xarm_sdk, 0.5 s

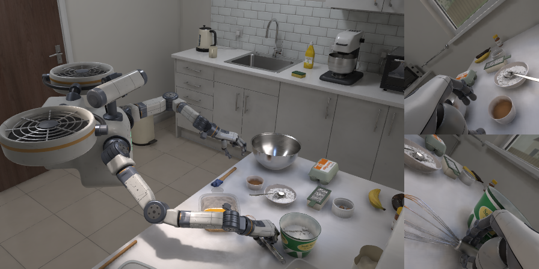R 612 -399 23, 32 6 -95, 93 19 32, 18, tips 15 29 125, 24 60 126, 6 63 126, -10 40 66, -22 39 59. L 577 41 153, 36 -13 -92, -89 23 -39, 48, tips 15 -15 124, 24 -78 125, 6 -78 125, -10 -41 66, -21 -39 59. Camera 235 -1384 975, 11 89 -44, 99 -12 1
right.set_servo_cartesian([612.5, -398.8, 22.8, 161.1, 0.5, 101.6])
right.set_gripper_position(155)
right.move_thumb(15.3, 28.8, 124.7)
right.move_index(24.4, 59.8, 125.7)
right.move_middle(6.3, 62.9, 125.6)
right.move_ring(-9.6, 40.4, 66.2)
right.move_little(-21.6, 39.2, 59.5)
left.set_servo_cartesian([577.3, 40.7, 153.4, -157.3, -2.1, -105.3])
left.set_gripper_position(427)
left.move_thumb(14.5, -14.9, 124.2)
left.move_index(24.1, -78.1, 125.1)
left.move_middle(5.8, -78.1, 125.2)
left.move_ring(-10.2, -40.7, 65.6)
left.move_little(-21.1, -39.1, 59.5)

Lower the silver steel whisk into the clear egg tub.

right.set_servo_cartesian([612.3, -398.9, 21.7, 161.1, 0.5, 101.6])
right.set_gripper_position(0)
right.move_thumb(19.1, 61.4, 111.3)
right.move_index(21.5, 44.9, 120.0)
right.move_middle(5.3, 46.2, 118.9)
right.move_ring(-9.6, 40.4, 61.4)
right.move_little(-20.5, 39.3, 55.2)
left.set_servo_cartesian([577.3, 40.7, 153.3, -157.3, -2.1, -105.3])
left.set_gripper_position(428)
left.move_thumb(14.6, -14.9, 124.2)
left.move_index(24.0, -78.2, 125.1)
left.move_middle(5.6, -78.4, 125.0)
left.move_ring(-10.3, -40.6, 65.7)
left.move_little(-21.6, -39.1, 59.5)
